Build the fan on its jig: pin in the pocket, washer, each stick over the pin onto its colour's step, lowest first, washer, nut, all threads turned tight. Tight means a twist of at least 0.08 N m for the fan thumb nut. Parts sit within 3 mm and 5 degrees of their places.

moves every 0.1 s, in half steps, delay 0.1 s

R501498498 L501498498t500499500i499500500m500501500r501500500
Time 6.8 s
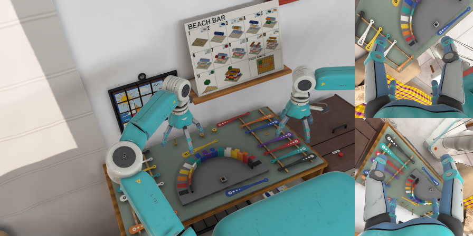C540 R586696454500600500407500464126t500427623i572500623m500572623r428500623e656641433 L484686443500600500593500537126t500573623i573500623m500427623r427500623e449645381

R501488490500492500500 L495496486500492500500t500491500i491500500m500509500r509500500
R500474477500478500500 L487496472500478500500t500488500i488500500m500512500r512500500
R498456460500462500500 L474494450500458500500t500489500i489500500m500511500r511500500
R497444448502450501500 L465492429500440500500t500491500i489500500m500511500r511500500
R496446451502454501500 L459492414502430501500t500494500i489500500m500511500r511500500
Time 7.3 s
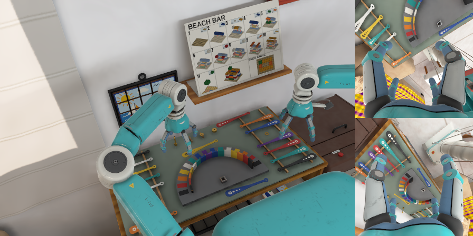C540 R585688447500600500419500441126t500427623i572500623m500572623r428500623e657639431 L479685434500600500578500562106t500560623i560500623m500440623r440500623e441643373

R499460465500466500500 L456492410500428500500t500495500i489500500m500511500r511500500
R499476479498480499500 L458492416500430500500t500495500i489500500m500511500r511500500
L462492424500434500500t500494500i489500500m500511500r511500500
L469494438500446500500t500493500i489500500m500511500r511500500e473490437
L479494455498462499500t500492500i488500500m500512500r512500500e485490455
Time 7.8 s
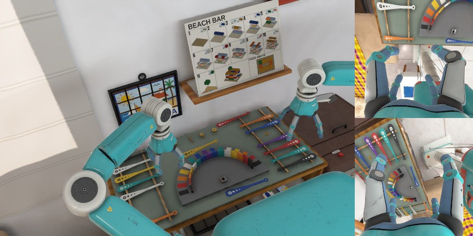C540 R585682442500600500430500428126t500427623i572500623m500572623r428500623e657638430 L469684412500600501528499596081t500551624i544500624m500456624r456500624e429640352

L488496476498480499500t500491500i488500500m500512500r512500500
L496496491500492500500t500491500i488500500m500512500r512500500
Lt500489500i487500500m500513500r513500500
Lt500488500i494500500m500506500r506500500
Lt500487500i494500500m500506500r506500500
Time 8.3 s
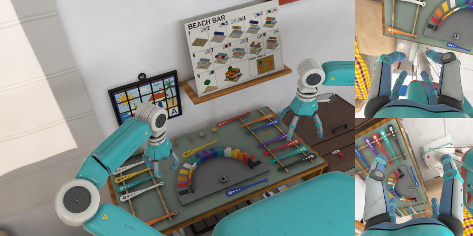C540 R585683442500600500430500428126t500427623i572500623m500572623r428500623e657638430 L467684409500600500519499598050t500536624i528500624m500472624r472500624e428639349

Lt500490499i498500499m500502499r502500499
Lt500497499i491500498m500509498r509500498
R501496496 L501496498t500496500i498500500m500502500r502500500
Lt500497499i496500499m500504499r504500499
Lt500493498i493500497m500507497r507500497
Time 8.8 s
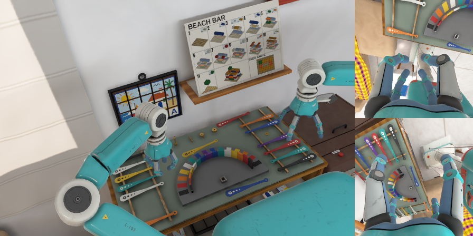C540 R585682442500600500430500428126t500427623i572500623m500572623r428500623e657638430 L467684409500600500519500598035t500526623i522500623m500478623r478500623e428639349

R501496498 Lt500499500i499500500m500501500r501500500
Lt500499501i503500501m500497501r497500501
B502500500
B510500500
B525500500
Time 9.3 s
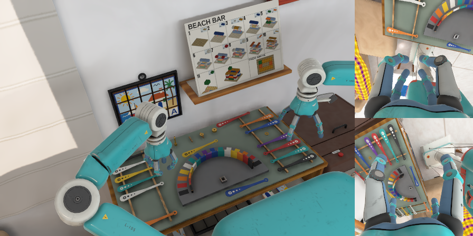C540 R585682443500600500430500428126t500427623i572500623m500572623r428500623e656637432 L467683410500600501519499598033t500524623i523500623m500477623r477500623e427639351

B539500500
B547500500
B549500499
B545500499
B534500499
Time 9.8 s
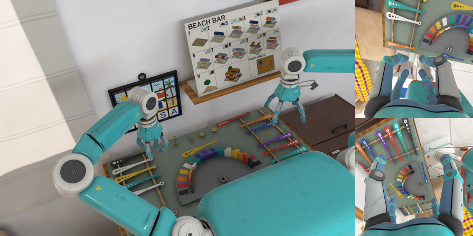C540 R576682466500600500430500428126t500427623i572500623m500572623r428500623e648637454 L458684433500600500519500598034t500523623i524500623m500476623r476500623e419639373

B519500499
hold
hold
hold
hold
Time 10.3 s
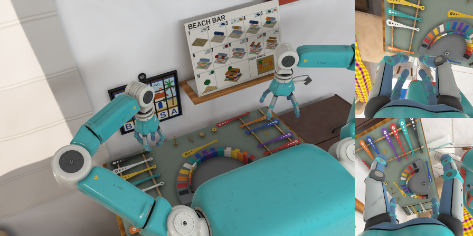C540 R574682470500600500430500429126t500427623i572500623m500572623r428500623e646637458 L457683437500600501519499598034t500523623i524500623m500476623r476500623e417639377

hold
hold
hold
R500502500 L500502500
R500510500e500524508 L500510500e494526507
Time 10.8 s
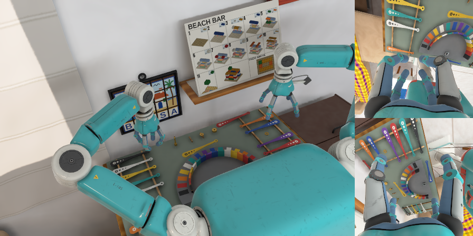C540 R574682470500600500430500429126t500427623i572500623m500572623r428500623e646638458 L456684438500600500519500598034t500523623i524500623m500476623r476500623e417639377

R501522498e500542515 L501522498e491546512
R500532500e500552515 L501532498e491556512
R500538500e498554514 L500538500e491558512
R501548498e500558515 L500548500e491562512
R501544498e501554513 L500544500e491558510
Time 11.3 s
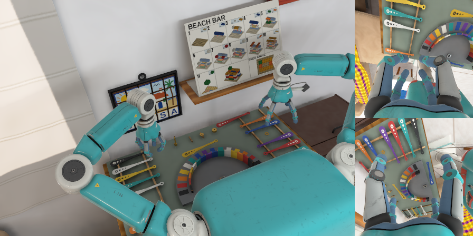C540 R574693470500600500430500428126t500427623i572500623m500572623r428500623e646651462 L456694438500600500519500598034t500523623i524500623m500476623r476500623e414654380

R502538501e499550510 L501538498e494552509
R502536499e500548508 L501536498e494550507
R501536498e498548508 L501536498e496550507
R499540498e497552510 L501540498e494554509
R500538500e497552512 L501538498e494552509
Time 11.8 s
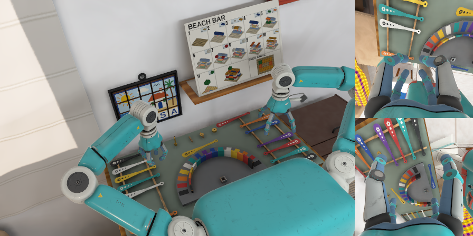C540 R574704470500600500430500428126t500427623i572500623m500572623r428500623e646665464 L456706438500600500519500598034t500523623i524500623m500476623r476500623e413668382

R500536500e497548510 L501536498e495548509
R501538498e497548510 L501536498e495550509
R501540496498500499500e497550510 L501540498e494554509
R501540498e497552510 L500540500e494554509
R500538500e497552512 L500540500498500499500e495554511
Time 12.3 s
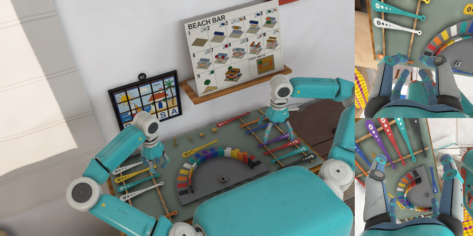C540 R574716470500600499430499428126t500427623i572500623m500572623r428500623e645679467 L456717438500600500519500598034t500523623i524500623m500476623r476500623e411682385

R501540498e499552512 L501540498e493554511
R501536498e499548510 L501536498e494550509
R502536499e499548510 L501536498e494550509
R501536498e499550512 L501536498e494552509
R501540498e496552514 L501538498e493554511
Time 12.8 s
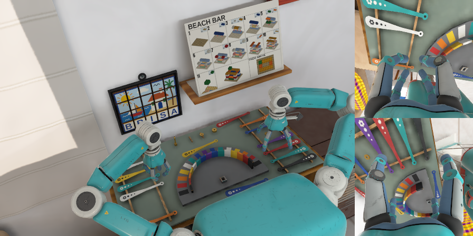C540 R574726470500600499430499429126t500427623i572500623m500572623r428500623e645692470 L456728438501600499519500598034t500523623i524500623m500476623r476500623e409696388

R501538498e496550514 L501536498e493554511
R501530498502500501500e497548512 L501532498502500501500e495550511
R501522496e494546513 L501522496e496550514
R501512496e495534511 L501512496e498538514
Re496516507 Le500518508
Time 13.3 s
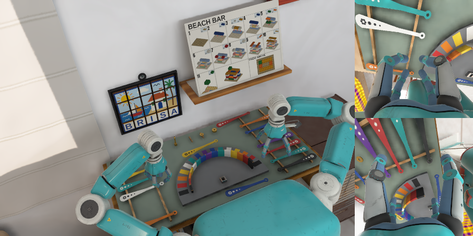C540 R574734470500600499430499428126t500427623i572500623m500572623r428500623e644704474 L456736438501600500519500598034t500523623i524500623m500476623r476500623e408709391

hold
L501498498
hold
hold
hold
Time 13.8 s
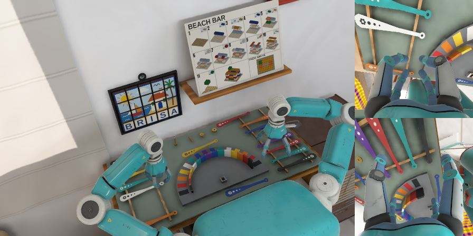C540 R574734470500600499430499428126t500427623i572500623m500572623r428500623e643705474 L456736438501600500519500598034t500523623i524500623m500476623r476500623e408710391

R502500499
Re506494493
hold
hold
hold
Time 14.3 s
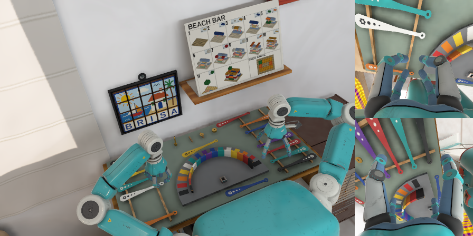C540 R574735470500600499430499428126t500427623i572500623m500572623r428500623e644704473 L456736438501600500519500598034t500523623i524500623m500476623r476500623e408710391

hold
hold
hold
R498498499
hold
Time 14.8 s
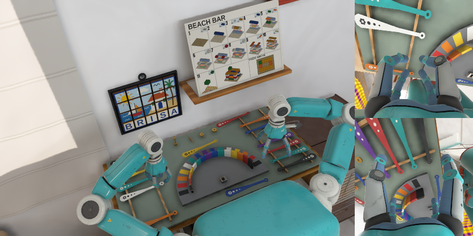C540 R574735470500600499430499428126t500427623i572500623m500572623r428500623e644704473 L456736438501600500519500598034t500523623i524500623m500476623r476500623e408710391

hold
hold
hold
R501500498
hold
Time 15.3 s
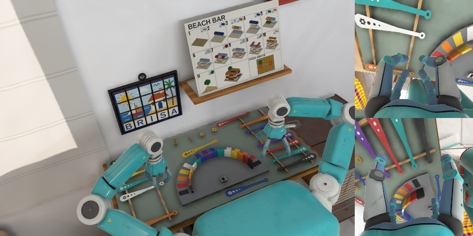C540 R574735470500600499430499428126t500427623i572500623m500572623r428500623e644704473 L456736438501600500519500598034t500523623i524500623m500476623r476500623e408710391

hold
hold
Ri502500499r498500499
Ri508500496r492500496
Ri516500491r484500491
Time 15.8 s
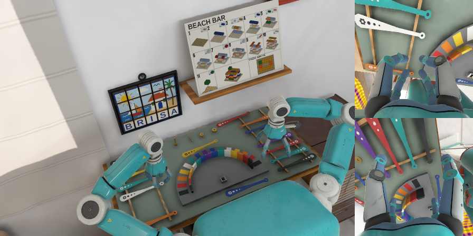C540 R574735470500600499430499428126t500427623i574500622m500572623r426500622e644704473 L456736438501600500519500598034t500523623i524500623m500476623r476500623e408710391

Ri516500491r484500491
Ri514500491r486500491
Ri510500493r490500493
Ri508500494r492500494
hold
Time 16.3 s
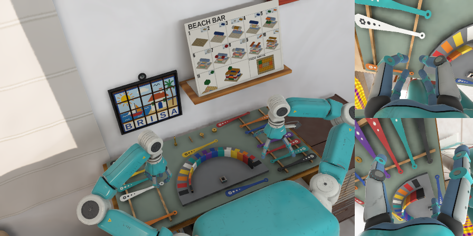C540 R574735470500600499430499428126t500427623i594500611m500572623r406500611e644704473 L456736438501600500519500598034t500523623i524500623m500476623r476500623e408710391

hold
R501500504t500508500m500492500 L504498516502492501500e505492505
R503502511t500512500m500488500 L504500538502482501500e511484513
R506506518t500512500m500489500 L508502564502470499500e524472527
R504508524t500509499m500490499 L506504585503460497500e530478541
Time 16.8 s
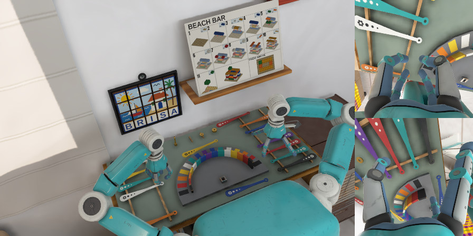C540 R574736472500600499430499428110t500438624i596500608m500562624r404500608e644705473 L457736446501600501506499600034t500523623i524500623m500476623r476500623e411707395

R504512532t500507500m500490500 L508504595503456497500
R507514537t500505500m500489500 L509504600503456497500
R508514541502500499500t500505500m500488500 L509504600505456497500
R507516543t500506500m500489500 L509506598505454497500
R507516543t500507500m500489500 L509508598503454497500
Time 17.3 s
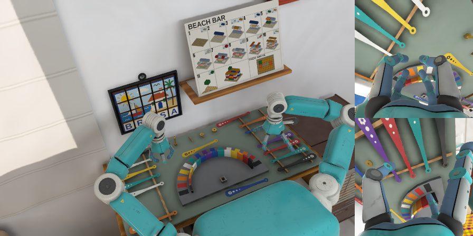C540 R576740483500600500430500428086t500447623i596500608m500547623r404500608e645708474 L459738473503600504465497594034t500523623i524500623m500476623r476500623e422706411

R509516546t500508500m500488500 L509510598502456499500
R509516546t500508500m500488500 L510512594502458499500
R507518543500498500500t500508500m500488500 L508516587501460498500
R507516543t500508500m500487500 L505520574501466498500
R509516546t500512500m500487500 L506520555500474500500
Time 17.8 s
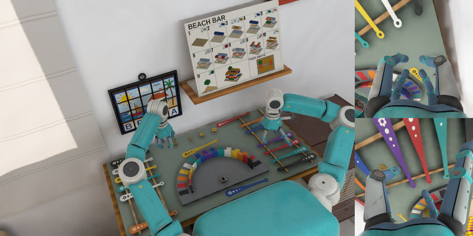C540 R577746496500600499431500428059t500459623i596500608m500531624r404500608e645712476 L461743497503600505433498574034t500523623i524500623m500476623r476500623e441708427

R509516544t500512500m500494500 L503514534500484500500
R507516543t500512500m500495500 L503510521499490502500
R506516541t500512500 L500508515499492502500
R506514539t500503499m500492498 L501510511499494502500
R507512535t500503500m500498500 L501510511500494500500
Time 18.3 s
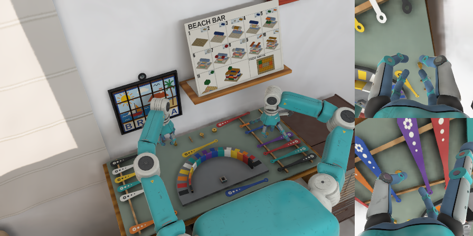C540 R579751508500600500431500428033t500475623i596500608m500522623r404500608e643715477 L461747504501600504425498566034t500523623i524500623m500476623r476500623e450710432

R506510531t500503499m500497499 L501510511500496500500
R504508524t500507498i498500501m500494497r502500501 L501508511499496502500
R503506519t500501500i499500500m500500499r501500500 L502508509499496502500
R503504513t500501501i500500499m500503501r500500499 L502510507499496502500
R502502509t500499501m500505502 L500510506499496502500
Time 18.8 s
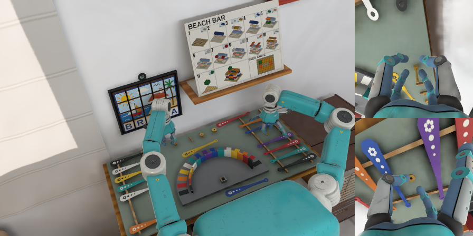C540 R580753515500600500431500428027t500478623i595500609m500518622r405500609e642717479 L461751507500600504422498563034t500523623i524500623m500476623r476500623e456712434

Ri501500500r499500500 L501504504
Ri501500500r499500500 L502498501500498500500
R501496498 L501496498
hold
hold
hold
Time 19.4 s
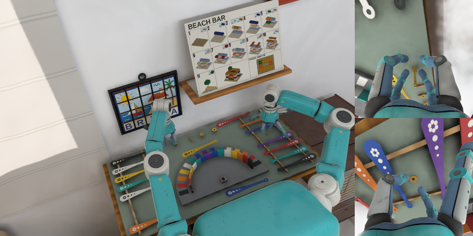C540 R580754516500600500431500428030t500478623i596500609m500521623r404500609e641717479 L461752508500600503421498562034t500523623i524500623m500476623r476500623e458713435

hold
R501496498
hold
hold
L510500503
L521502506
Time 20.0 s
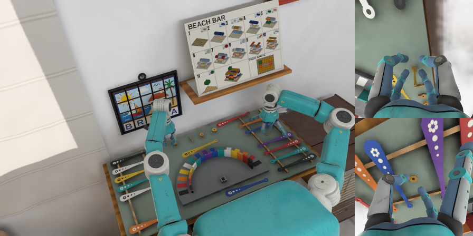C540 R580754515500600500431500428030t500478623i596500609m500521623r404500609e641717479 L462752508500600503421498562034t500523623i524500623m500476623r476500623e458713435

L528502503
L527502501501500502500
R501496498 L525502500
L522502502
L515500500
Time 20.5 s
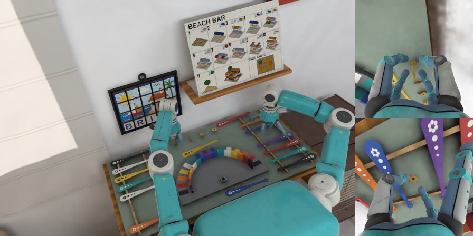C540 R580754515500600500431500428030t500478623i596500609m500521623r404500609e641717479 L468753509498600504422496562034t500523623i524500623m500476623r476500623e462714436

hold
hold
hold
hold
Lt500495500i495500500m500505500r505500500
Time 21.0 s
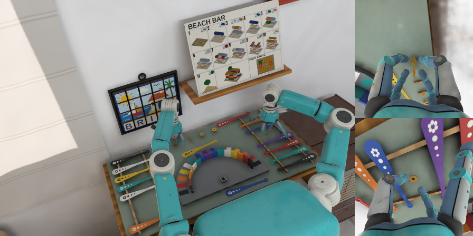C540 R580753515500600500431500428030t500478623i596500609m500521623r404500609e641717479 L469754509499600504422496562034t500523623i524500623m500476623r476500623e462714436

hold
Lt500495500m500505500
Lt500495500i495500500m500505500r505500500
Lt500495500i495500500m500505500r505500500
Lt500495500i495500500m500505500r505500500
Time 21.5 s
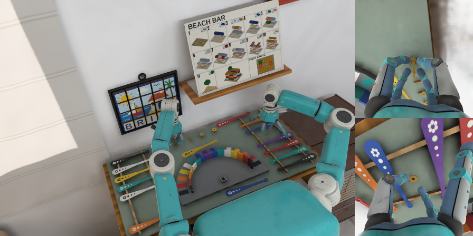C540 R580753515500600500431500428030t500478623i596500609m500521623r404500609e641717479 L469754509499600504421496562020t500516623i517500623m500483623r483500623e462714436

Lt500495500i495500500m500505500r505500500
Lt500495500i495500500m500505500r505500500
Lt500495500i495500500m500505500r505500500
Lt500495500i494500500m500506500r506500500
Lt500495500i494500500m500506500r506500500
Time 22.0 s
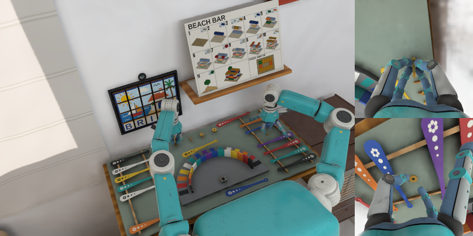C540 R580753515500600500431500428030t500478623i596500609m500521623r404500609e641717479 L469754509499600504421496562006t500509623i511500624m500489624r489500624e462714436

L502494499t500495500i494500500m500506500r506500500
L502484499t500499499i494500499m500501499r506500499
L505472495t500496498i494500497m500506497r505500497
L516462479t500493495i490500493m500512492r510500493
L527460462t500489493i485500490m500516490r514500490
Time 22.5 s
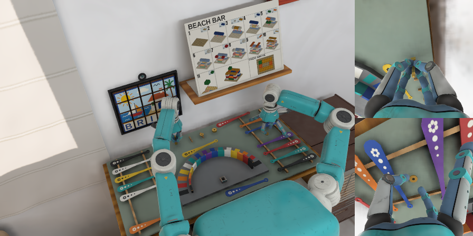C540 R580754516500600500431500428030t500478623i596500609m500521623r404500609e641717479 L471749508499600504422497562002t500507624i508500624m500491624r492500624e462711436

L540462444501500498500t500490494i486500491r514500491
L554464429m500514492r513500492
R502498499 L563468418
L569472413
L570478415
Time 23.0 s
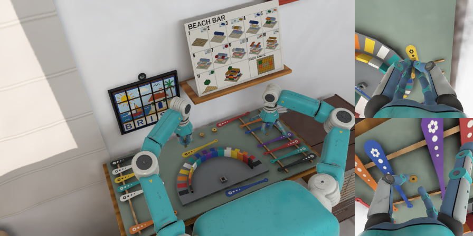C540 R580754515500600500431500428030t500478623i596500609m500521623r404500609e642717479 L486741489499600504421497562001t500506623i507500623m500492623r493500623e447705429

L570482415498498499500
R501496498 L572488416
L572496416
L572504416
L572510418498498499500
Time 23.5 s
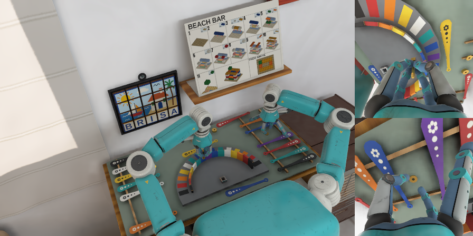C540 R580753515500600500431500428030t500478623i596500609m500521623r404500609e642717479 L505739467499600504421497561001t500506623i507500623m500492623r493500623e446701426

L571512421
L565512428498500501500
L553510440498500501500
L537506456
L521502475
